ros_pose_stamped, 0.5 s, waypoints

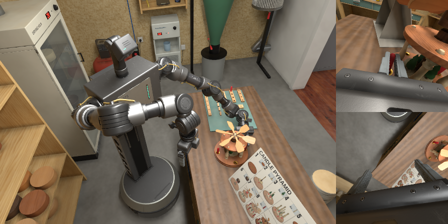R 520 -44 421, 0 0 -100, -26 97 0, 110. L 610 423 79, 62 -75 -22, -77 -64 0, 13. Base. Camera 867 -446 1219, -53 47 -71, 72 69 -8
right_pose: {position: {x: 0.5201, y: -0.0443, z: 0.4213}, orientation: {x: 0.129, y: -0.992, z: 0.000, w: 0.000}}
right_gripper: {position: 0.1100}
left_pose: {position: {x: 0.6100, y: 0.4235, z: 0.0787}, orientation: {x: 0.707, y: -0.334, z: 0.564, w: 0.265}}
left_gripper: {position: 0.0126}
base: {forward: 0.0000, left: 0.0000, turn_left: 0.000}

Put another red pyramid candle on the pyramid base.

right_pose: {position: {x: 0.5201, y: -0.0444, z: 0.4213}, orientation: {x: 0.129, y: -0.992, z: 0.000, w: 0.000}}
left_pose: {position: {x: 0.6080, y: 0.4227, z: 0.0737}, orientation: {x: 0.707, y: -0.334, z: 0.565, w: 0.265}}
left_gripper: {position: 0.0004}
base: {forward: 0.0000, left: 0.0001, turn_left: 0.000}
